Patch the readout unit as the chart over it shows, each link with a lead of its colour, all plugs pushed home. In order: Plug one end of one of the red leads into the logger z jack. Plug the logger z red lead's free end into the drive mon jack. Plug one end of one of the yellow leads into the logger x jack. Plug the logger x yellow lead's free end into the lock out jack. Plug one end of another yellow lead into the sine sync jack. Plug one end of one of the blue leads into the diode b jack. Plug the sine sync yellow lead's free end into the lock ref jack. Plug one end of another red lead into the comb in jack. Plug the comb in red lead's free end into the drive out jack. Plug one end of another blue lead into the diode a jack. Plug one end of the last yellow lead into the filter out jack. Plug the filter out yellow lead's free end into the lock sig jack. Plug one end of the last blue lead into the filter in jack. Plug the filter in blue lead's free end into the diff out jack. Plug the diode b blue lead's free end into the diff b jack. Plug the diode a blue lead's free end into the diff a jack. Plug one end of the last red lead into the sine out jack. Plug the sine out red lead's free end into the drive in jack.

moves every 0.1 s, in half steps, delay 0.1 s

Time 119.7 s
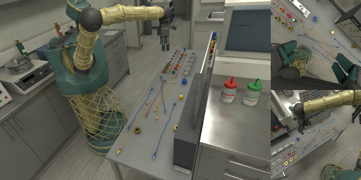C536 R539621537499600499497499400112e439544471

hold
B500500494
B500500480
B500500462
R496498495 B500500449
R496498495 B500500442
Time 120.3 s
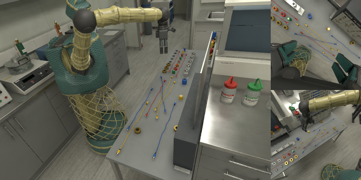C536 R534621523499600499489499401112e431544467

B500500443
B500500450
B500500465
B500500484
R505502507
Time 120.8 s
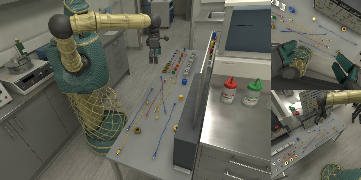C536 R518621494500600500472500404112e406544456

hold
hold
hold
R499498498
hold
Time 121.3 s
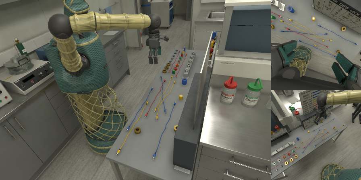C536 R518621495499600500472499404112e406544457

hold
hold
hold
E506500
E525500
E547500
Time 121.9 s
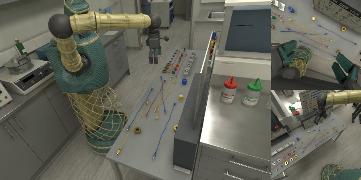C536 R519621495499600500472499404112e405544457

E557500
E545500
hold
hold
hold
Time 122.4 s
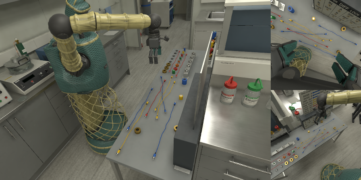C536 R519621495499600500472499404112e406544457

hold
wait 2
R509506529500512500460
R518514559500526500460
R530520589499538498460e544472565
R534524607499548498460e552470581
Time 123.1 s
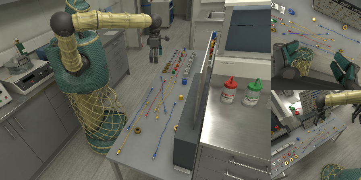C536 R521622501499600500463499407094e409542461

R537526612500552500475e557470594
R538528612500552500500e558472600
R539528613499552498500e555476603
R538528616501554497500e553480610
R538526616501554497500e550486614
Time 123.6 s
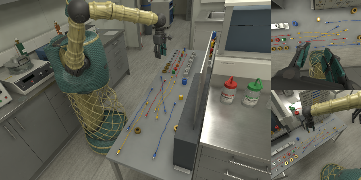C536 R531630530499600498425499434046e424534487

R539526613499552498500e550494614
R537530614499552498500e549500616
R537534614501552497500e546506615
R536540610501548497500e546514613
R536552604499546498500e547524611
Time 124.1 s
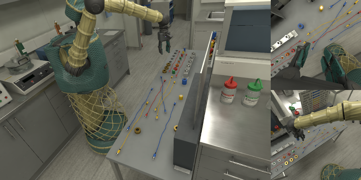C536 R541638561500600498402499478046e439533519

R535564596500542500500e548534602
R533574590500538500500e547540595
R530584585499536498500e547546585
R526590580499532498500e557558549
R525592576501530497500e567568517
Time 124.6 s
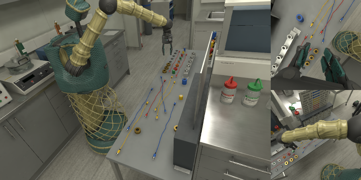C536 R550657587499600496401499517046e452543546

R528592573502530499500e570576510
R526590567500528500500e566578511
R520584557499522498500e554570513
R511568534501514497500e534550511
R504548511e525534497
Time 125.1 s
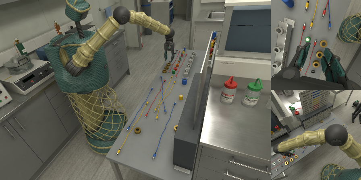C536 R557681606498600496409500542046e470563551

R502524499e515518488
R501508497
R499500498500500500500
hold
hold
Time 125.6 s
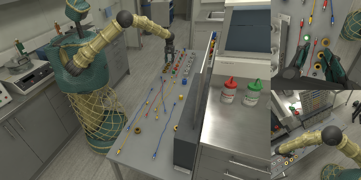C536 R557688608498600497410500544046e473567550

hold
R500500500
R501504502500500500474
R504522505500498500500
R509542507500494500500
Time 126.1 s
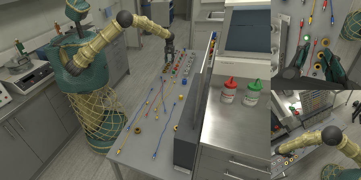C536 R557688608498600497410500544045e473568550

R512554508
R509556507500496500500e522538507
R503554503e524540491
R500552500e525540482
R500546500e519532488
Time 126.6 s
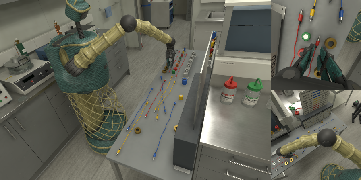C536 R559702610498600496408499540020e479577552

R501542502e513526499
R501532502e508518503
R500518500499500498480e505510502
Re502502499
R498502501
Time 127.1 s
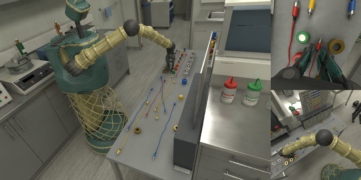C536 R560711610498600496409500540020e482584551

hold
R500498500
R500472500
R498438501
R497410499
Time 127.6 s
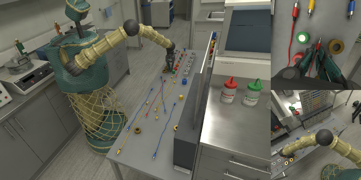C536 R560710610499600496409500540012e482582550

R495402493500498500500e475450480
R491410471501492502500e475450458
R484428442501486502500e473450442
R476456409499480503500e474454420
R468482388498476501500e476462404
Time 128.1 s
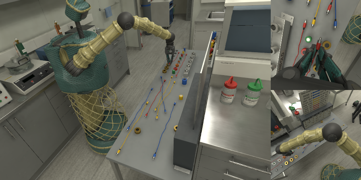C536 R558687603499600497406500535012e474568542

R466498378498472501500e475468400
R465502376498472501500e473474401
R465502374498472501500e470480398
R465502376498472501500e467484401
R465502376496472501500e464488400
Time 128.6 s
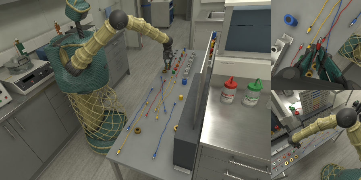C536 R548684571500600495401501510012e466559515

R464502377496472501500e460492402
R465502376498472501500e456494403
R465502376498472501500e454498402
R465502376498472501500e450502403
R465504376498470501500e446506405
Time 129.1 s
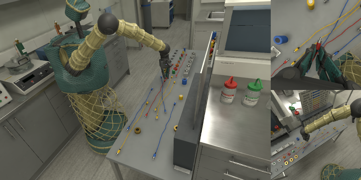C536 R539685537502600494401501484012e454557488

R465502376496470501500e443510406
R465500376496472501500e439512408
R465500376498472501500e436516411
R465500376497472499500e430518413
R464502377497472499500e429524416
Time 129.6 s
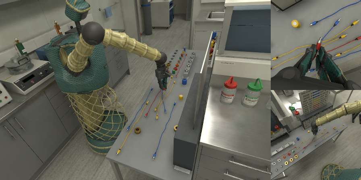C536 R529685503503600494410500457012e437560461

R465502376497472499500e428528418
R467502375498472501500e426532424
R466502378498472501500e425534428
R465502376497472499500e422538431
R466500378497472499500e423538438
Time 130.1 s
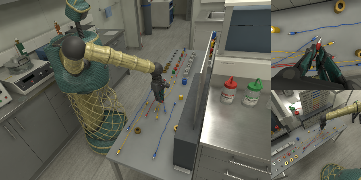C536 R519686469505600495424500435012e416568439

R466502378497472499500e427542442
R471504378497472499500e431544447
R478510382497472499500e444548455
R489520388497472499500e463548465
R515536415497476499500e503544480
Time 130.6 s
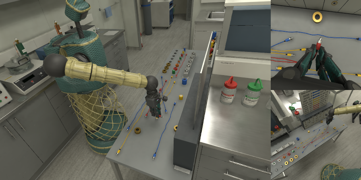C536 R510687436508600496445501417012e396581424

R539548444497482499500e538536494
R547542467496488500500e550526502
R542526482497494499500
R523510493
R509502501
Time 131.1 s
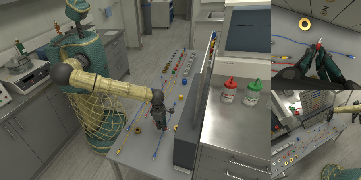C536 R518697420509600496458500409012e403590421

hold
hold
hold
hold
hold
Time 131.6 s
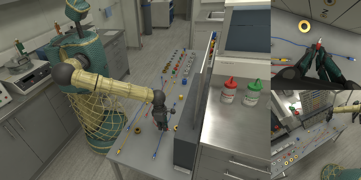C536 R519698420509599496458500409012e404590422

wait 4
R499498503
hold
hold
hold
R520500497
R538504494499500498500
R548506492
R546504491
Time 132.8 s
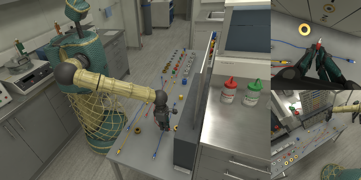C536 R523698419510599496458500409012e407590423

R537500490e531512509
R531500490e524512506
R522502491e514510503
R513502495497500499500
R507498497
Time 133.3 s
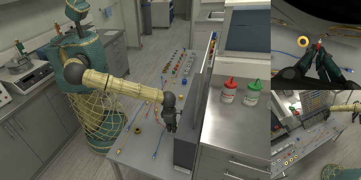C536 R533699416510599496458500409012e416593425

R507496497
hold
hold
R509494496
R511492496
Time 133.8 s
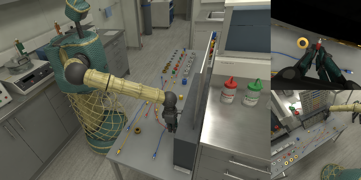C536 R534700416510599495458500409012e417593426

R511492496
hold
hold
R512492493
R516492492
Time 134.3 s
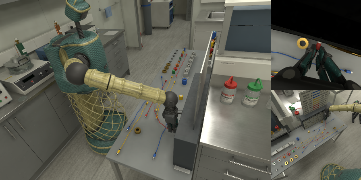C536 R534699416508600496458500409012e418594426

R518494491
R516494492
hold
hold
R514496492
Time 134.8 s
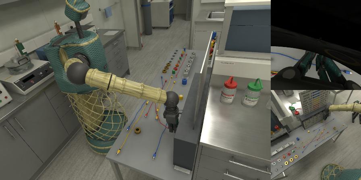C536 R535699416508600496458500409012e420594427

hold
R512496493
R506496498
R498496501
R496496501
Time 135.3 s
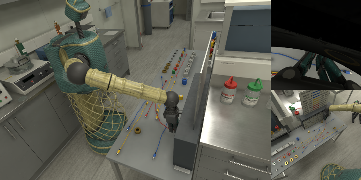C536 R535699415509600496458500409012e419594426

hold
hold
R499496503499500498511
hold
R501496502
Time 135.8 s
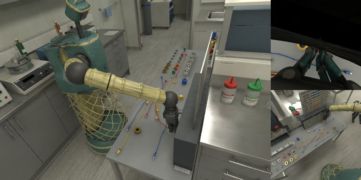C536 R535699416510599495458500409021e418593426

R501494502
R491478505
R476460511
R447458525e440476484
R424470542500496500523e423478478
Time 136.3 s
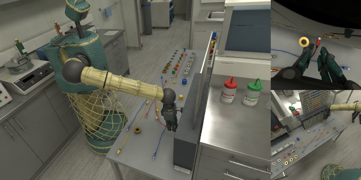C536 R531693417511599495458500409023e415590426

R426484565501480502500e431482482
R441492591501460504500e450490487
R464500608501444504500e479496495
R482502616501434504500e503498503
R494504618500428504500e522500507
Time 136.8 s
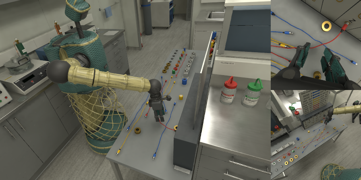C536 R516690439511599499489500401046e400586422

R497506617500428504500e531502509
R498506617500426504500e537500514
R497504615500428504500e541498517
R497502615499428503500e544496520
R499504614499428503500e549498522
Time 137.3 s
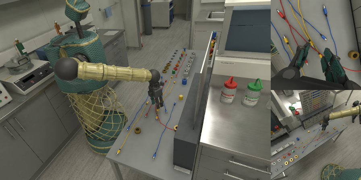C536 R515691470506600503554499416046e408585425

R497506615499428503500e555498526
R497506610499430503500e556498528
R499504603498436501500e555498530
R498502595498442501500e550498530
R498502574500454500500
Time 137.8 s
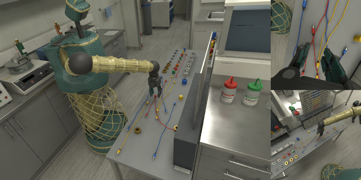C536 R515693499502600503594500466046e423584433

R499502548500470500500
R499502524500484500500
hold
hold
hold
